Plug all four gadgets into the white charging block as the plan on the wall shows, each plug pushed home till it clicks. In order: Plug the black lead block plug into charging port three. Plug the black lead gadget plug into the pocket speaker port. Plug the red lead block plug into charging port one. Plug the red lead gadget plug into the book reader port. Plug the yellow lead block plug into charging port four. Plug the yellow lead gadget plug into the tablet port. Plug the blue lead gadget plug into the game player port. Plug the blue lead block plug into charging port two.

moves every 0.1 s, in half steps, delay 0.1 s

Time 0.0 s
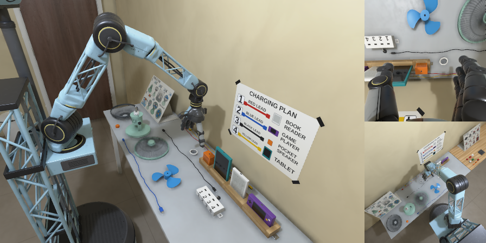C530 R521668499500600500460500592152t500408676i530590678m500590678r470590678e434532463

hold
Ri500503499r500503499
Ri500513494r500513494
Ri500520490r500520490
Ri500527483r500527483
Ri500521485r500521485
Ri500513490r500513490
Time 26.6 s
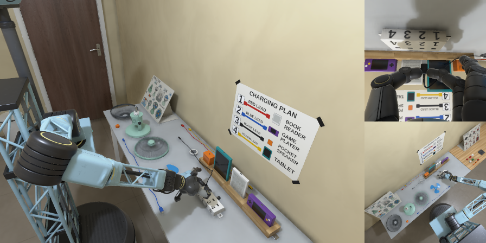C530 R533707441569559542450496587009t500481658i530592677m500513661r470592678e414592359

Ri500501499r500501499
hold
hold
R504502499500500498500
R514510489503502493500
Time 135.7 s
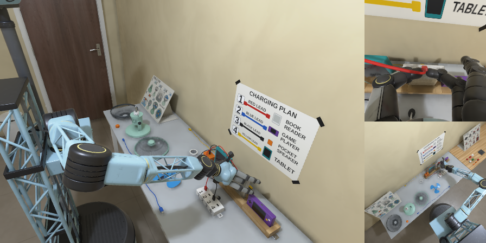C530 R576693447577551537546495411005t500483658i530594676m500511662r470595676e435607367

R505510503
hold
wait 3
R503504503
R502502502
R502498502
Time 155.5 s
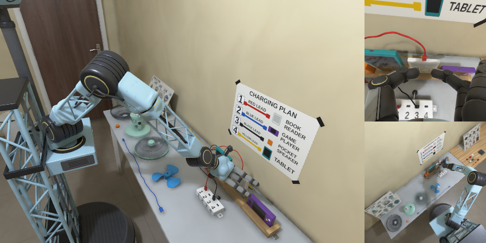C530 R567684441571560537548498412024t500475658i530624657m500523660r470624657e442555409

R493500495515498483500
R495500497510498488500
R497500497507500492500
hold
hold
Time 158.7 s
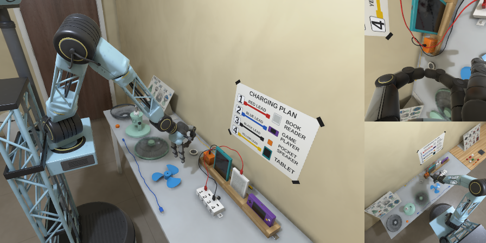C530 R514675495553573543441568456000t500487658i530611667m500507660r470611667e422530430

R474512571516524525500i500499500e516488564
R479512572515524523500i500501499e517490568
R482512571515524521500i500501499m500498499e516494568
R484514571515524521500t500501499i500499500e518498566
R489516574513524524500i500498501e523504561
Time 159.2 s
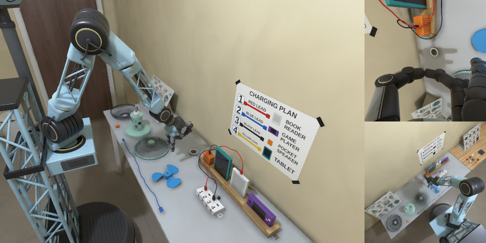C530 R508678515547577543420558483000t500487658i530612667m500507660r470611668e426528448

R492520577513524524500e527508560
R496522577513524522500e529512561
R499524574512524520500e529514559
R503524573510524520500e530516563
R506528574510524520500e531520567
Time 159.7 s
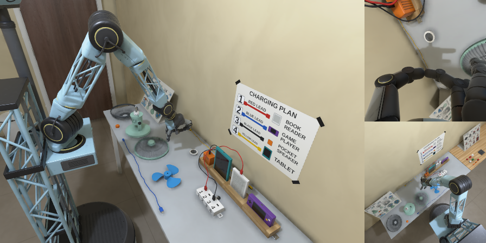C530 R506684535540581543409540509000t500487658i530610668m500507660r470611668e434532464

R513532581510524520500e535526570
R519536588511526522500e540534573
R523542591511526522500e544542572
R528544594511526522500e547550568
R530546594511528522500t500501499
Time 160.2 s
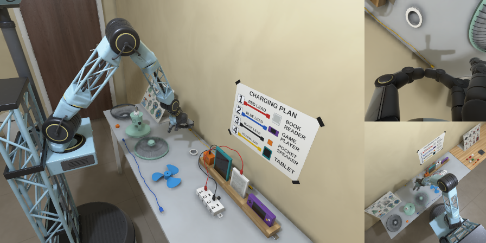C530 R511694558533584543408518534000t500487658i530610668m500507660r470611668e445542482

R531546598511530524500
R531546596509528523500
R529542588508526521500e546564543
R525538579508524517500e544562534
R522532565505520515500e538556523
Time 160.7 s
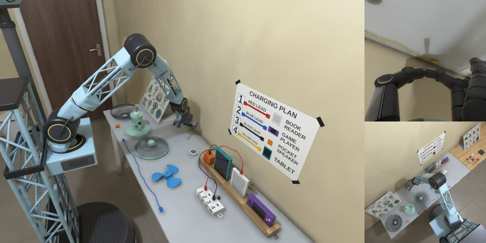C530 R519707583525587542418496558000t500487658i530610668m500507660r470611668e459560495

R517522550504516511500e527544519
R511514534504512507500
R505508522503506503500
R502502508
hold
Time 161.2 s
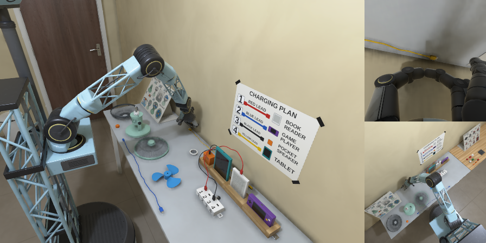C530 R522712594523588542426488566000t500487658i530610668m500507660r470611668e463567498

hold
hold
hold
R514522509500498500500
R526546517500496500500
R533560522500494500500
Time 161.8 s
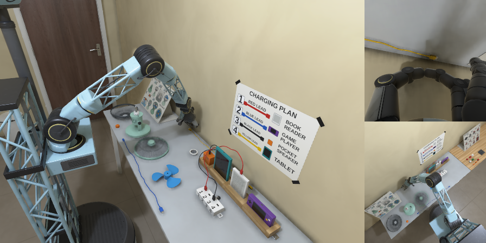C530 R524715595523588542425488565000t500487658i530610668m500507660r470611668e466572499

R531556520502494500500
R519548512502496500500
R509540506
R505528503
R505526503500498500500m500498499
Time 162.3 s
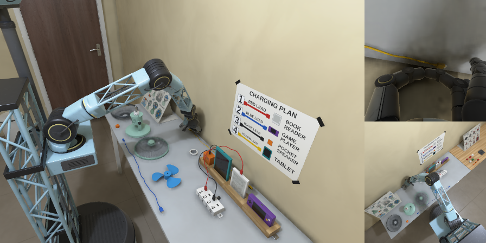C530 R528728599521588543423488563000t500488657i530610668m500507660r470611668e472584501

R498520498
R491512494m500499499
R479510488t500502499m500495497
R465506481t500504498i500493505m500493496r500496503
R454506475i500492505r500493504
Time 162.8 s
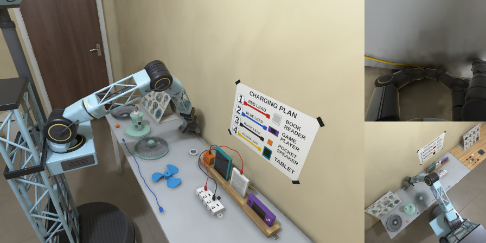C530 R526731597520588544423486563000t500488657i530613666m500506659r470611668e472583501

R449506472i500492505m500493497r500493504
R449506470i500492505r500494503
R451504472t500504498i500492505r500494503
R468492482i500492505m500493496r500494503
R486476491t500505498i500492505r500494503
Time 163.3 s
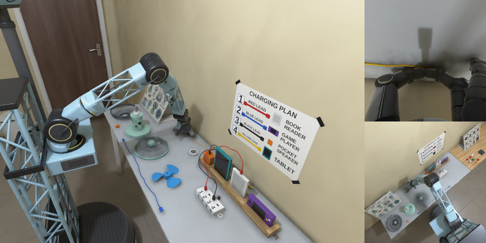C530 R513730591520587544424485563000t500488657i530609669m500506660r470600674e466574503

R500468498i500492505r500495502
R505468503i500493503
R505480503i500496502
Ri500497501
Ri500497501
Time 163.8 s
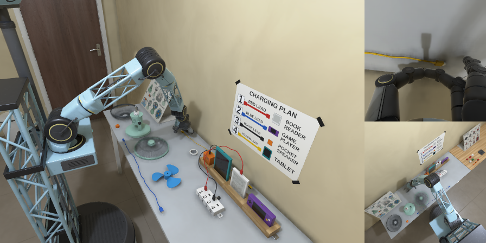C530 R513724590521588543423487562000t500488657i530598675m500506660r470594676e464570502

hold
R500500500500498500500t500503499i500496502m500495497r500497501
R500498500498490500500t500498500i500505498m500501499r500506498
R502496502496482501500t500490501i500517491m500511500r500521489
R502494502494472501500t500486501i500522487m500517501r500523486
R500492502492466502500t500488501i500523484m500515501r500521485
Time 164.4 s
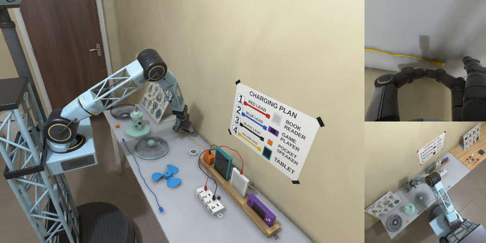C530 R513724591516589543417489555006t500483658i530605671m500512659r470608670e470575493

R502490502495464503500t500493500
R503490503497462503500i500509493r500508494
R504492501498462502500e534562440
R502492502499462504500t500500501e529562453
R501492504499462504500r500501499e526566460
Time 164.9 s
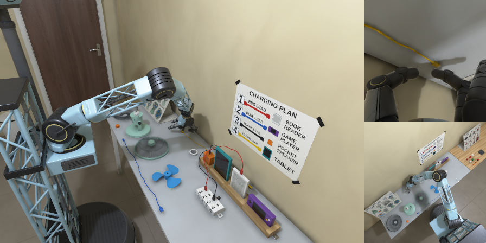C530 R514721591500591541403490523027t500474658i530624657m500524660r470624658e480591476

R503494503501464504500t500501500m500499500
R501494504503464503500
R500494502503464503500
R500494502505464503500
R501494504507464503500
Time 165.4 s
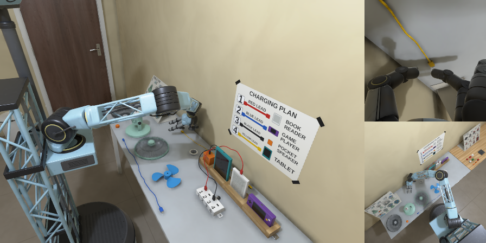C530 R513719592483590539402486488026t500474658i530623658m500523660r470623658e485607469

R501494504507464505500
R501494504507464505500
R501494504507468505500
R503494503509472502500
R503496505507476503500t500498500
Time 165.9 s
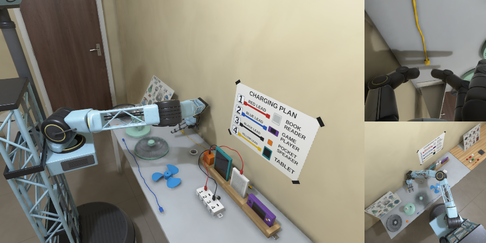C530 R513717592468587538411485457024t500476658i530623658m500523660r470623658e487620469

R503496505505482503500
R504496507502486502500
R506498507500490502500t500495501
hold
Rt500494501
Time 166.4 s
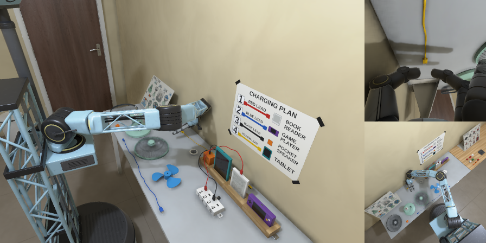C530 R512717592463585538416487447023t500477658i530623658m500523660r470623658e488623468

hold
Rt500493501
Rt500493500
R508498509496494501500t500493500
Rt500493500
R508496509t500492501
R506500509
R496516517
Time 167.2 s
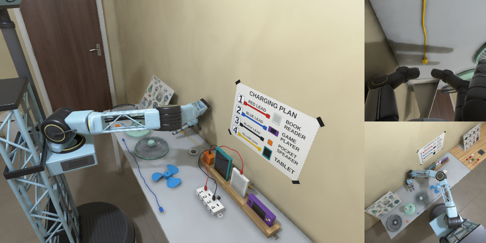C530 R512717592463585538416487447025t500475658i530623658m500523660r470623658e488623468

R483538526
R476554530497496503500
R472556524
R480546512t500499500
R491532506t500504500
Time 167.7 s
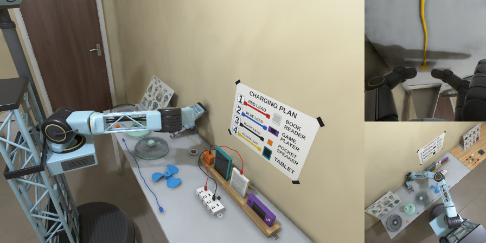C530 R506729598462585537417487446031t500469658i530623658m500523660r470623658e488630474

R498518500t500505500
Rt500505500
R498508498
Rt500503501
hold
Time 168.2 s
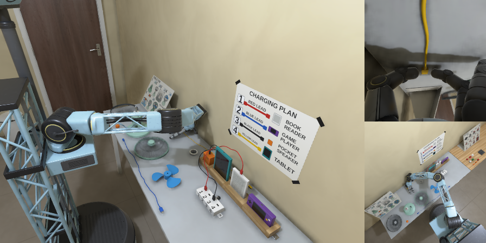C530 R507730598462585537417487446025t500475657i530623658m500523660r470623658e488631474

hold
R496508499m500498500
Rt500503501m500495500
R494508499t500503501m500495500
Rt500503501m500495500
Rt500503501m500495500
Rm500495500
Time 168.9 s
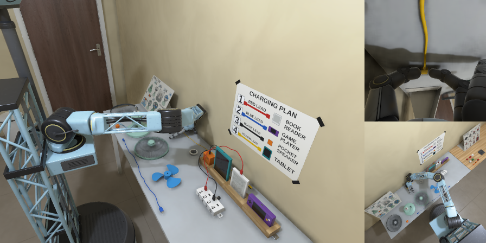C530 R506731598463585537417487446015t500479657i530623658m500517660r470623658e488631474

Rt500503501m500495500
Rt500498501m500499499
Rt500499500i500500499m500497498r500500499
Rt500501500i500497502m500495497r500497502
R498506498t500501500i500497503r500497503
R498502498t500502500
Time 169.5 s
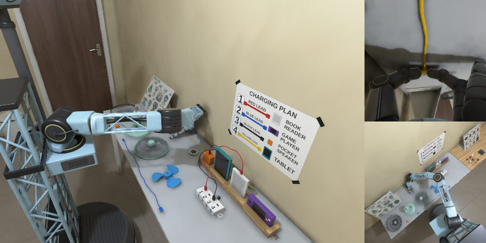C530 R506731598462585537417487446011t500479656i530617663m500514660r470617664e488631474

R498496498
R498490498t500503500r500503497
R500482498i500502498m500496498
R500476500t500504499i500501499m500495498r500502498
R500474500t500505498i500499500m500494498r500501499
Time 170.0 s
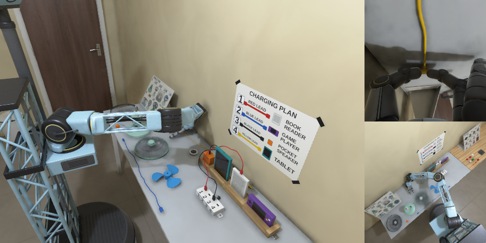C530 R506727598462585537417486446010t500480658i530616664m500513660r470615665e488629474

R500472500m500493497r500501499
R500470500t500506497i500500499m500491496r500501500
R500474500i500501499r500501499
R500482500t500507497i500502499m500490495r500500499
R500490500i500502498m500489494r500496503
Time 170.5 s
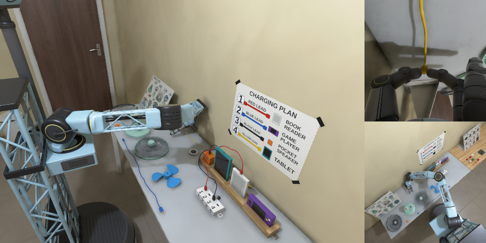C530 R506721598462585537417486446009t500480658i530610669m500513660r470613666e488625473

Rt500508496i500502499m500488494r500492505
Rt500509495i500498501m500487493r500492505
Ri500494504m500486493r500495503
R498496500r500494503
R497474503498498498500i500495503r500494503
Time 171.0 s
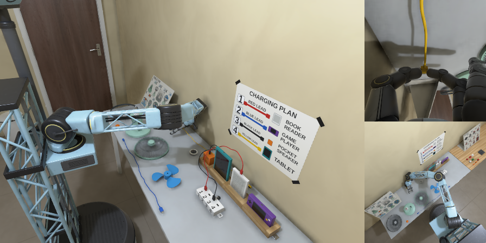C530 R505720598462585537417486446009t500480658i530607671m500513661r470604672e488624473

R493444504
R487416507497496497500t500510494i500497501m500485491r500495503
R485402507495492497500t500509495i500497502m500486492r500495502
R486394511495492497500t500510494i500496502m500485491
R486394511495492497500t500512493i500496502m500482489
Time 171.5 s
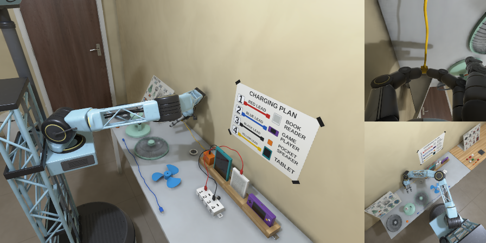C530 R503698600463587532419487443009t500480658i530602674m500513661r470596676e485609474

R486394509495492497500t500513493i500499500m500481488
R484396512495492497500t500514492i500499500m500479487r500501500e480432521
R484398512495492497500r500502499e478434521
R486398511495492497500t500515491m500478486r500503499e478440521
R486400509495492497500m500477486e480448521
